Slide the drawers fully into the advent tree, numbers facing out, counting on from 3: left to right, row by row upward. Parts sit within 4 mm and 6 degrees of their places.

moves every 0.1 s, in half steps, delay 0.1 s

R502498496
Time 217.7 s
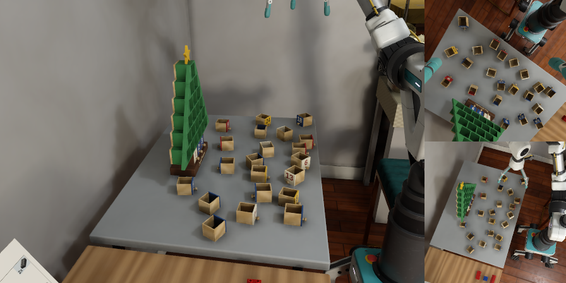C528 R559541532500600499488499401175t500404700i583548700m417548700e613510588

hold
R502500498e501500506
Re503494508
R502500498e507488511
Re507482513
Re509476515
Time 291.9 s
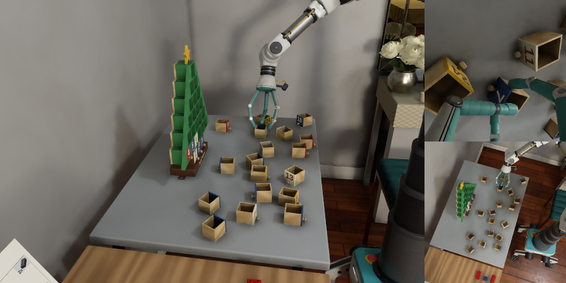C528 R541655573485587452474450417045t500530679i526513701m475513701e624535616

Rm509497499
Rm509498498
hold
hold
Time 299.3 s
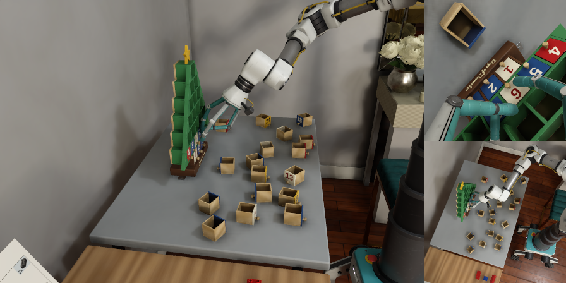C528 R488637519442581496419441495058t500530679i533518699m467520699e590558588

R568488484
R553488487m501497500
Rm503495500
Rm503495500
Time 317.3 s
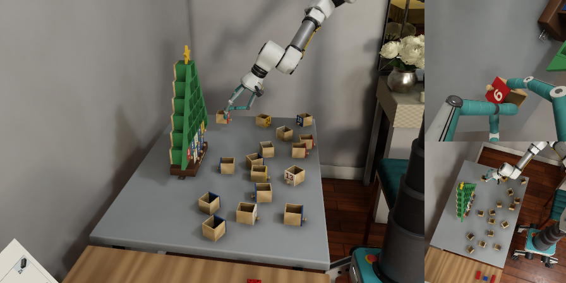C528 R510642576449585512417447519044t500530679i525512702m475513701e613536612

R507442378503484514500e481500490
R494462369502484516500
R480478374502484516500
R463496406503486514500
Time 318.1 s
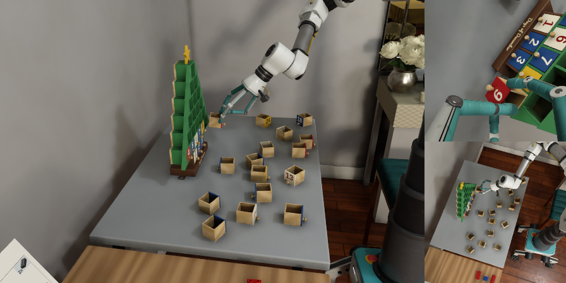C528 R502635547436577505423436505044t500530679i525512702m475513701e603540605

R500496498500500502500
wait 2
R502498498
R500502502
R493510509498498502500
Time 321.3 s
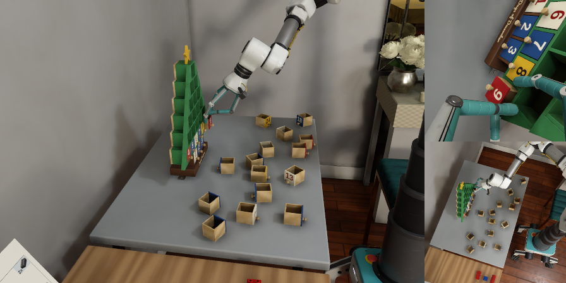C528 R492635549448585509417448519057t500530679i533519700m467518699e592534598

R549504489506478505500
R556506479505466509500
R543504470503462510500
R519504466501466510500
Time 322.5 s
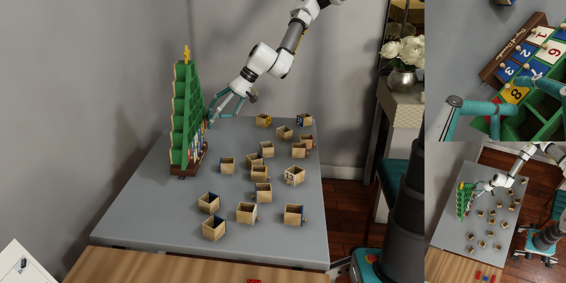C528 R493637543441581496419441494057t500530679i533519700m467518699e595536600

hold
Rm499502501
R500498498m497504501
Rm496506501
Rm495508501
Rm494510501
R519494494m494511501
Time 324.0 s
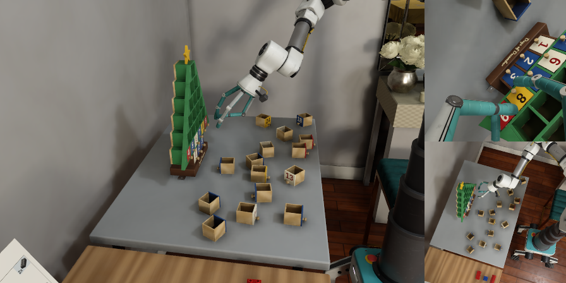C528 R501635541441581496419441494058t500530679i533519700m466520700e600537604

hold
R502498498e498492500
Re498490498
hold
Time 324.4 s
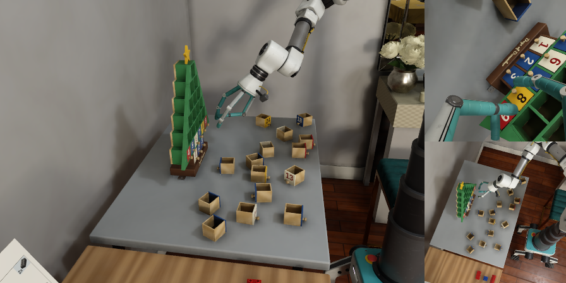C528 R501635541441581496419441494058t500530679i533519700m467519700e600537604

Re498488496
R502500496e497486494
Re497484492
Re497484490
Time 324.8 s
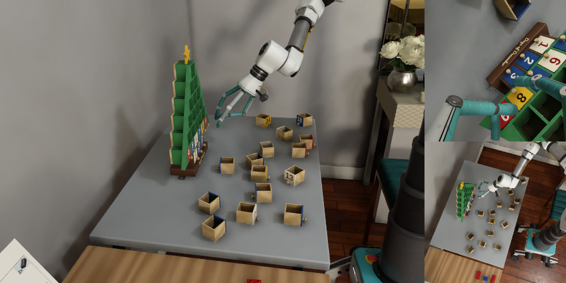C528 R501635541441581496419441495058t500530679i533519700m467519700e599534603

Re499482490
Re499480490
Re499480490
R502498498e499484492
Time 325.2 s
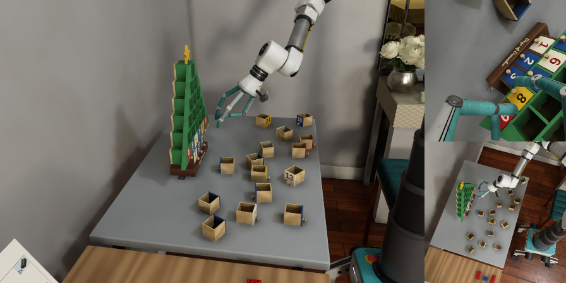C528 R501635541441581496419441495058t500530679i533519700m467519700e598531601

R502496498e501486494
Re500490496
hold
hold
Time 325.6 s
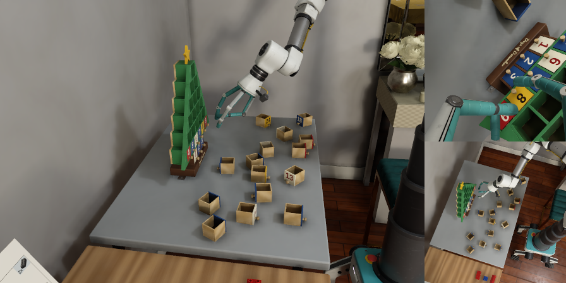C528 R501635541441581496419441495058t500530679i533519700m467519700e598529599

hold
hold
R528494497
R561494496500502498500
R607496496500506496500
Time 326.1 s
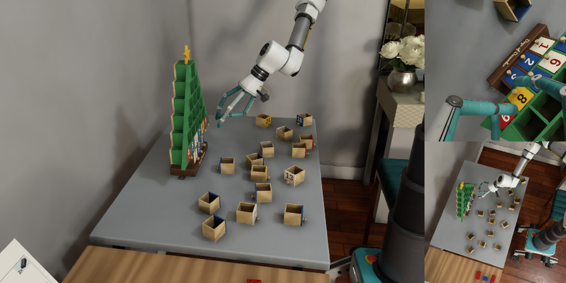C528 R503635541442581496419441494058t500530679i533519700m467519700e598529599

R641496495500508496500e568504543
R663500495501510494500e576504545
R669500494501510494500e578506542
R672504492499510494500e581510538
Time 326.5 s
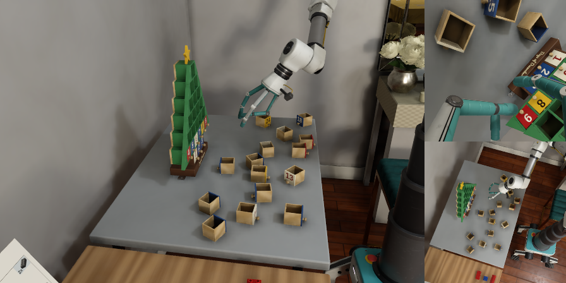C528 R526636541444583499417444498058t500530679i533519700m467519700e608529606

R672504492499510494500e591520535
R672508492499508494500e597526531
R672512492501510494500e592528525
R670520492501510494500e583526518
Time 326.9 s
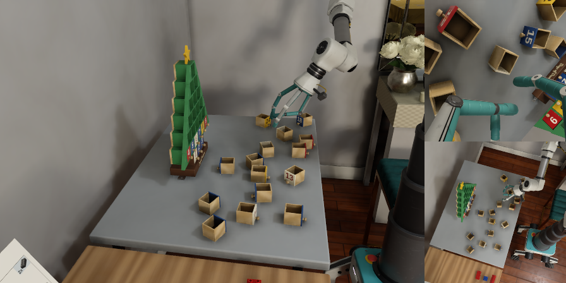C528 R558637540447585501415447503058t500530679i533519700m467519700e626534612

R664528491501510494500e583532512
R633536494501508494500
R599540495500506496500
R557530495
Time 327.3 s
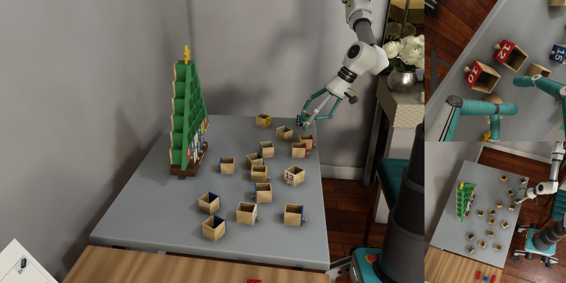C528 R580642539450586504414449507058t500530679i533519700m467519700e635538613

hold
hold
hold
hold
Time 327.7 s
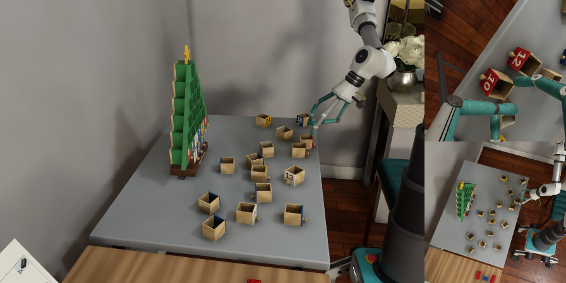C528 R585646539450587505414450508058t500530679i533519700m467519700e637541613

hold
hold
R500498498
R500500498
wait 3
R502522498
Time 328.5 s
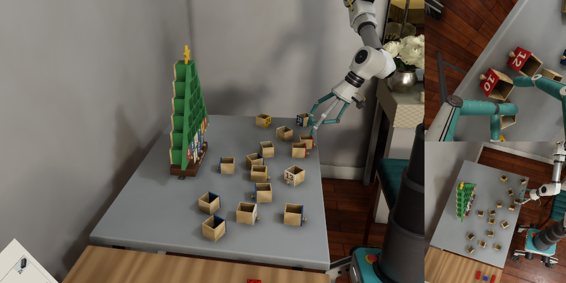C528 R585646539450587505414450508058t500530679i533519700m467519700e637541613

R502546498
R502556498
R500548498
R502530498
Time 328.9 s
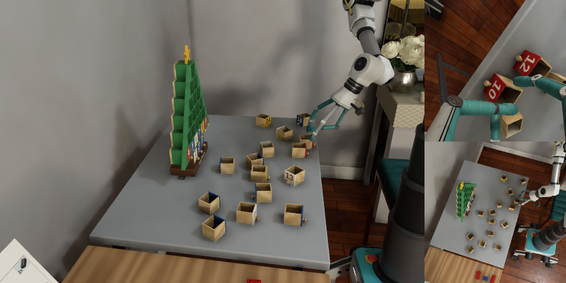C528 R585654539450587505414450508058t500530679i533519700m467519700e636545611

hold
hold
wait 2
Ri493496501m507496501
hold
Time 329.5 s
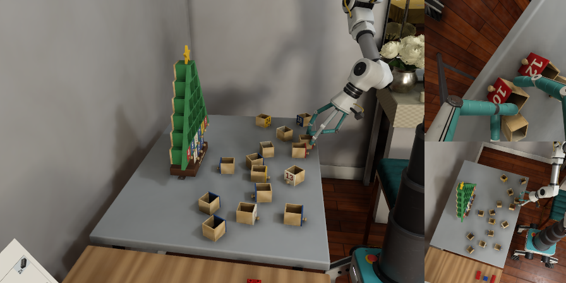C528 R585656539450587505414450508058t500530679i533519700m467519700e636546610

Ri492496500m507496500
Ri492495500m508495500
Ri491495499m508495499
Ri491496499m508496499
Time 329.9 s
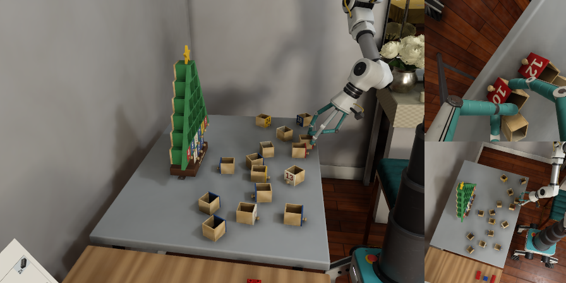C528 R585655539450587505414450508045t500530679i525513701m474514701e636546610

Rm508498499
Ri492498499m508499499
hold
hold
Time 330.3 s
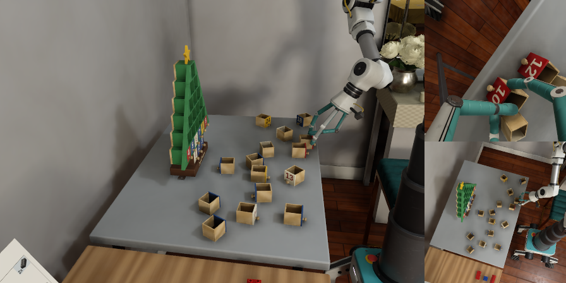C528 R585655539450587505414450508045t500530679i525513702m474513701e636546610

R502478498
R500456496e505476513
R489436489502498502500e501472514
R472428479e489478507
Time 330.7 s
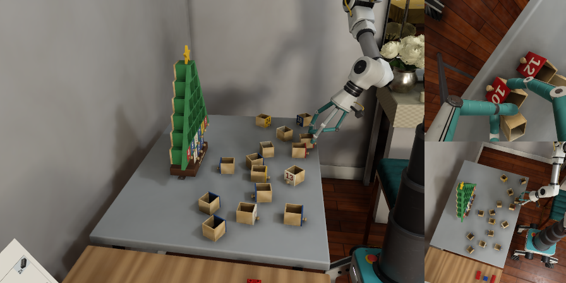C528 R585653539450587505414450508045t500530679i525512702m474513701e636545611

R439426460502500504500e466492495
R407424441501500506500e438506478
R383430425501500508500e413516464
R371438418501500508500e400520452
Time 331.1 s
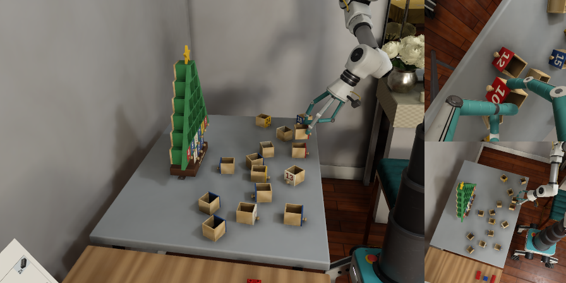C528 R577641534448586505415448507045t500530679i525512702m474513701e631543610

R365446417501500508500e395516446
R365450417501498508500e395510440
R363454419501498508500e398504436
R361460419501500508500e400500432
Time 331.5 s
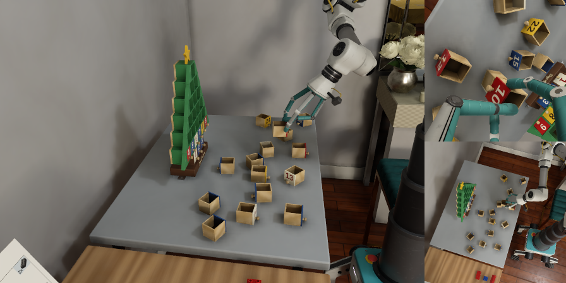C528 R551631519444583505417444506045t500530679i525512702m474513701e608547598

R359464420501500508500e404498427
R357466420501500508500e411496425
R356470424501498508500e417492424
R354474428501498508500e423490422
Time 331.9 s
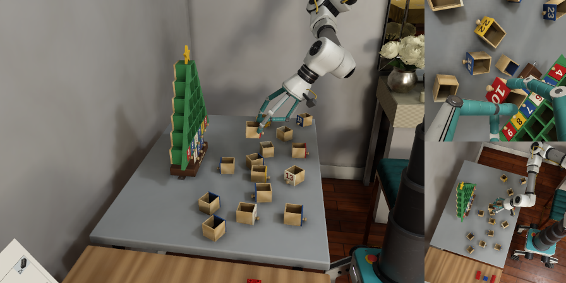C528 R527625506441580506420441506045t500530679i525512702m474513701e592547585

R352480434501498508500e429488421
R353484440499500508500e437488422
R371492460499500508500e454492435
R398500478499500508500e470496455
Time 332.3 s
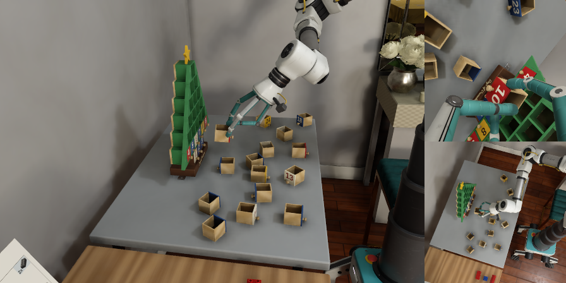C528 R502623496438578506422437505045t500530679i525512702m474513701e581545571

R438502492
hold
R492498497
hold
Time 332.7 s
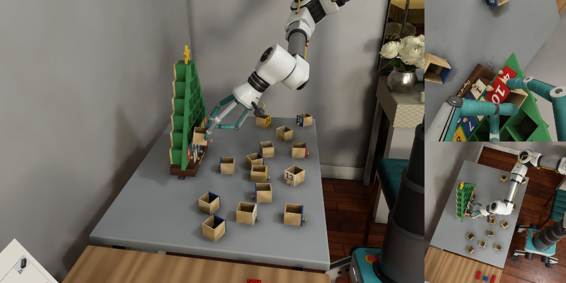C528 R491623494436576506424435505045t500530679i525512702m474513701e579545568

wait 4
R504498498
hold
R504498498
hold
hold
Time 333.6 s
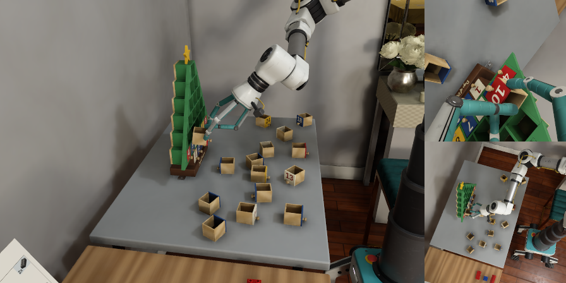C528 R491623494435576505424435505045t500530679i525512702m474513701e579545568

R496506504498502502500
R491514511496504502500
R489518513
R491514509498502502500
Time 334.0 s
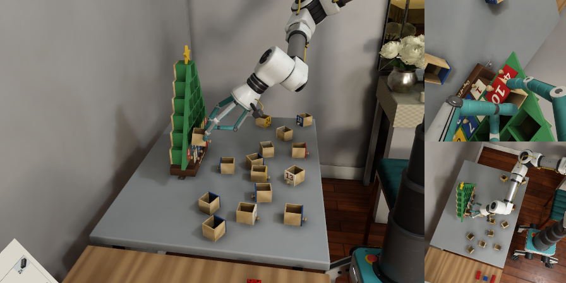C528 R491625496435576505424435507045t500530679i525512702m474513701e580546568

R495508506
R498504504
R494498501498504496500
R486492499499508492500
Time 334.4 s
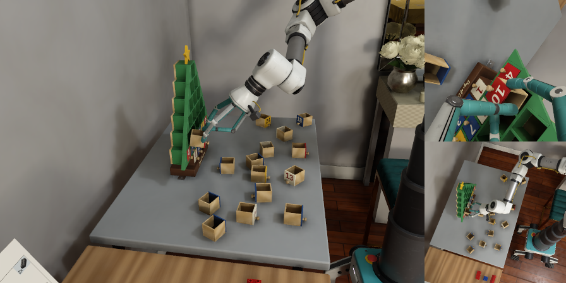C528 R489626497435576505425435508045t500530679i525512702m474513701e580547569

R475486492498516484500
R469482489496520478500
R463482490496520478500
R462484494498516484500e472476461
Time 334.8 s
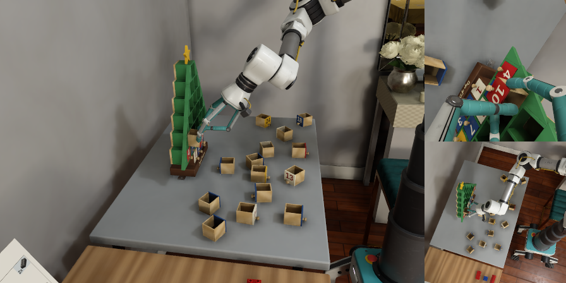C528 R485625496444582509419443517044t500530679i525511702m475513701e576544563

R474490496
R486492497498504496500
hold
hold
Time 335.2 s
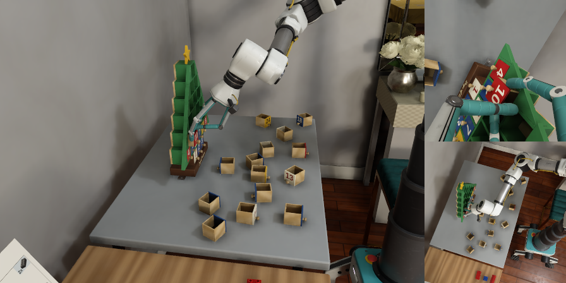C528 R481624496448585511418447521044t500530679i525511702m474513701e573542559

hold
Ri508505500m493504500
Rm492505500
Ri509505500m491505500
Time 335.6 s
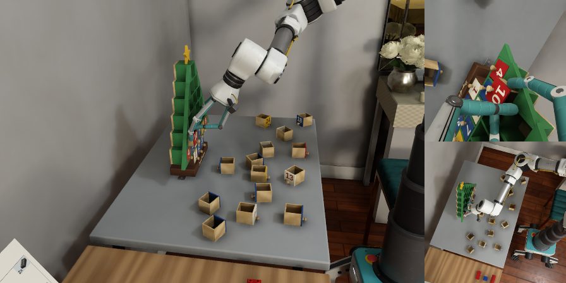C528 R481624496448585510418447521050t500530679i528514702m471515701e573542559

Ri505504499m496503499
Ri501502499m500501499
Ri499501499m502500499
Ri499500499
Rm501500499
Ri500501499
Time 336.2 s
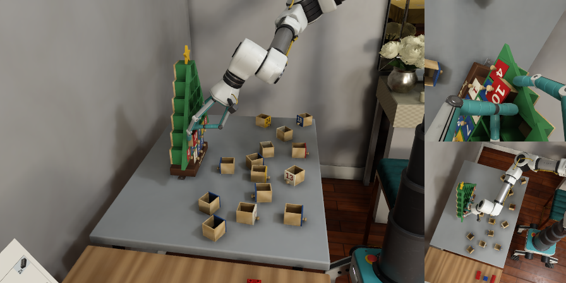C528 R481624496448585510418447521057t500530679i533519699m468519699e573542559

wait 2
R526502496504486502500
R547506492506472505500
R554506483505462509500
R541504472503460510500
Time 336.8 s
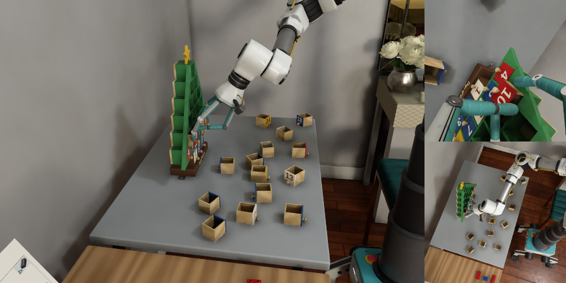C528 R485625495446584507417446513057t500530679i533519699m468519699e575542562

R519504466501464508500e510498521
R499504466501472506500e500494504
R484502474500482504500
R475500486
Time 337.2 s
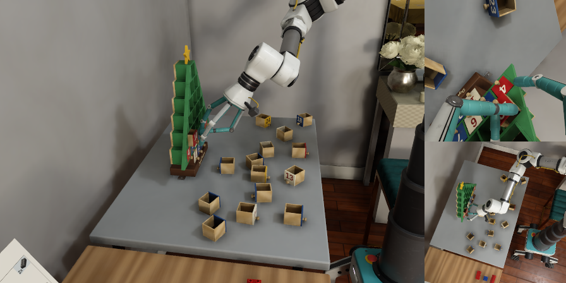C528 R488626490442581497419442495057t500530679i533519699m468519699e577542566

R470498497
R470496503
R476498504
R484498502
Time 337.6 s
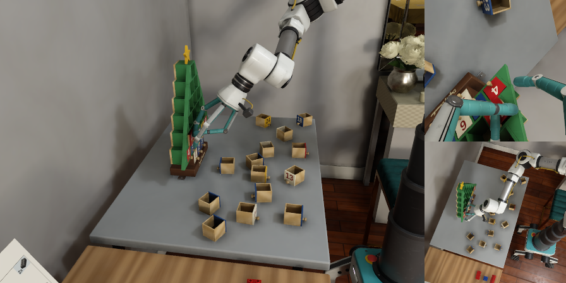C528 R483626490441581496419441494057t500530679i533519699m468519699e576542565

R492498501
hold
Rm499501500
Rm498502501
Rm497503501
Rm496504501
R514498503504492496500m496505501
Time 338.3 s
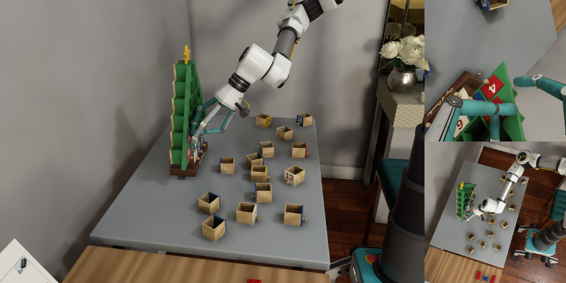C528 R481626490441581496419441494057t500530679i533519699m468518700e575542564

R535496511509480491500m495506501
R565496534515462485500m496505500e510452559
R594498563520442478500m501500499
R612504589523428474500m503496499
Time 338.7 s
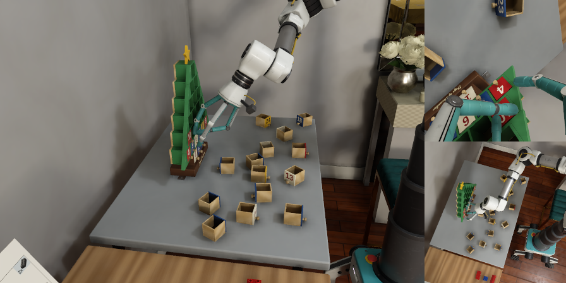C528 R488626493446584493418446480062t500530679i533519699m463524700e576539568

R618508608523420472500m503496500
R618512616519416474500m502497500e554408606
R613514619514414475500
R611516621508412477500
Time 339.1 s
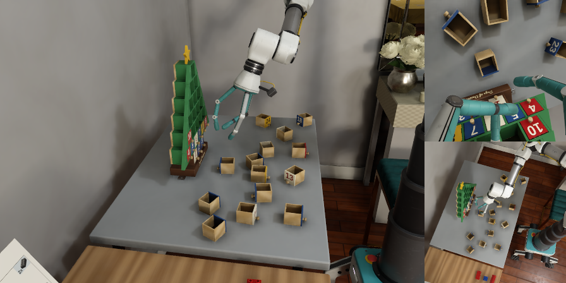C528 R508628510465592483430462439058t500530679i533519699m467519700e583526586

R607518623504412478500
R605520622500412482500
R601522622495412485500
R597524620491412489500
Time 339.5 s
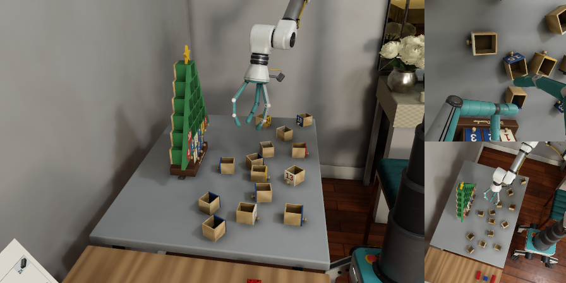C528 R527632530486595473464470412058t500530679i533519699m467519700e593513599

R595528619487414491500e566518544
R595532619483414490500
R597540620479414492500
R590546611474418496500
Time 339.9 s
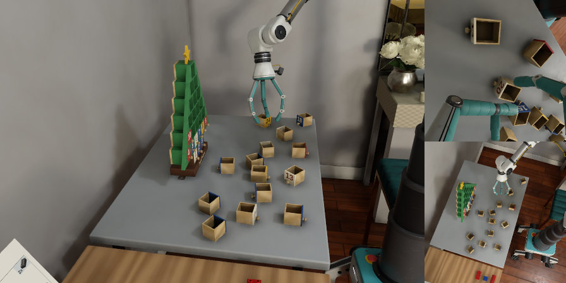C528 R544637550507593464508464407058t500530679i533519699m467519700e605513607

R572550587474428498500
R549544559478446500500
R525528529
R513512511494484499500
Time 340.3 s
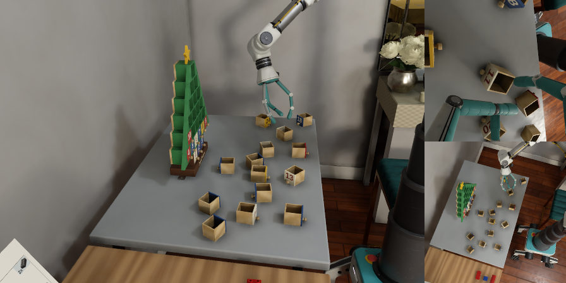C528 R556645564524587456541450423058t500530679i533519699m467519700e609522608

hold
hold
hold
R500522498
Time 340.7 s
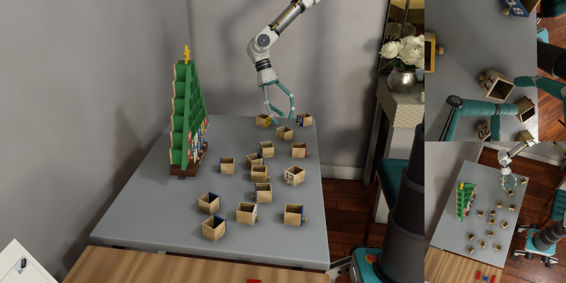C528 R557646565525586456543450425058t500530679i533519699m467519700e608523608

R500544500e478526480
R502554498
R502548498
R502528498
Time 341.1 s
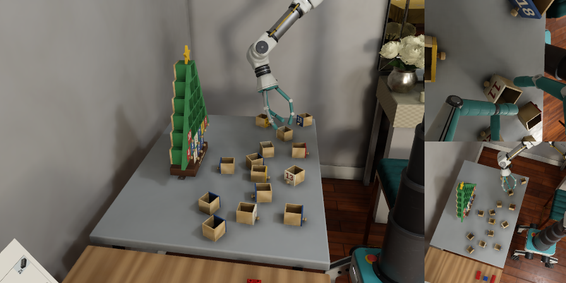C528 R557653565525586456543449425058t500530679i533519699m467519700e605527605

hold
R502502498
hold
hold
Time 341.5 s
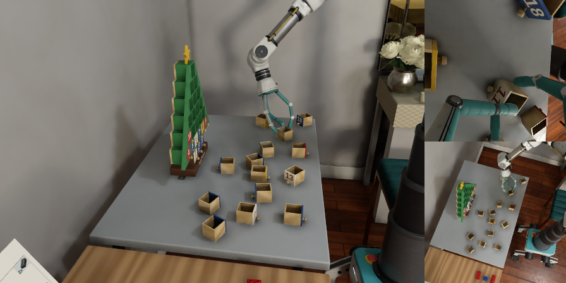C528 R557655565525586456543450425058t500530679i533519699m467519700e605528604

hold
Ri494496501m507496501
hold
Ri494496501m507496501
Ri493496500m508496500
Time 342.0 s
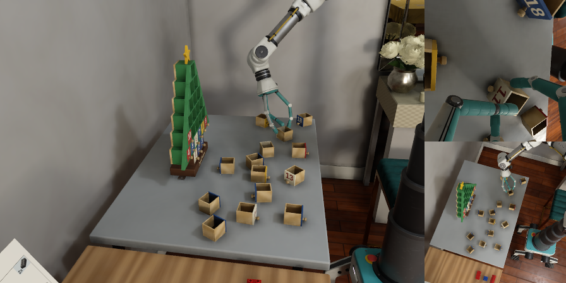C528 R557655565525586456543450425049t500530679i528516700m473516701e605528604

Ri492496500m508495499
Ri491496499m510495498
hold
Ri492498499m509498499
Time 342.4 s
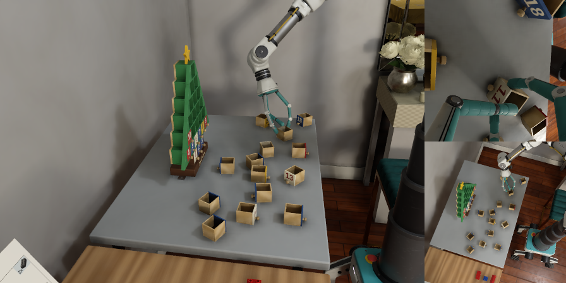C528 R557655565525586456543450425045t500530679i526513701m475512701e605528604

hold
hold
R502476498i491497498
R500456496502502500500
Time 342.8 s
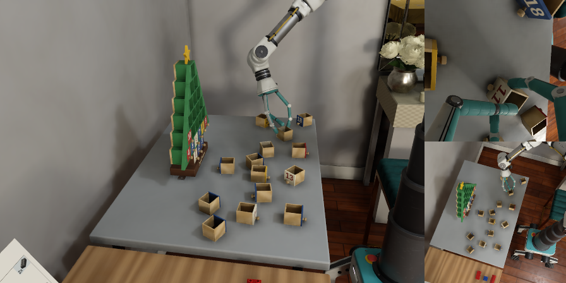C528 R557655565525586456543450425045t500530679i526513701m476512701e605528604

R497438490508514501500
R492432479514530501500e527448529
R478428458522550502500
R462428434526564504500
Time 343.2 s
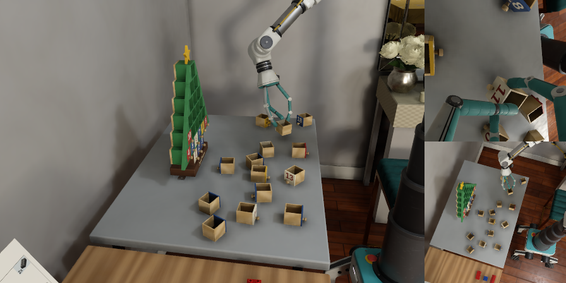C528 R555646564520589459535454419044t500530679i526512701m476512702e608522608

R448432415526576504500
R441438406524582506500
R435444401519584510500
R433450399515586511500e471486485
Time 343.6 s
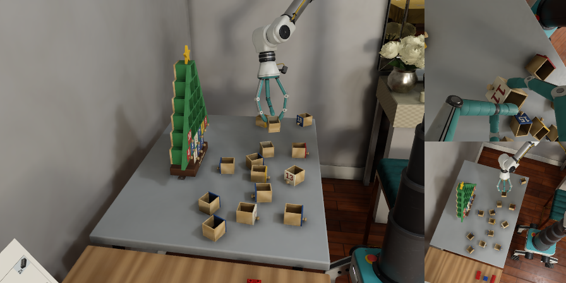C528 R545636552503595468499468405044t500530679i526512701m476512702e610514610

R433456397511586515500
R429458397506586519500
R429464397502586520500
R427466401498586524500
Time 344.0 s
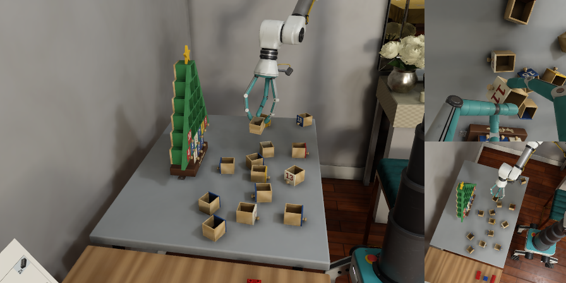C528 R531629534479596480452473417044t500530679i526512701m476512702e602515605

R425470403492586525500
R423474404487584527500
R418476406483582531500e452576437
R416480408481580532500e451580427
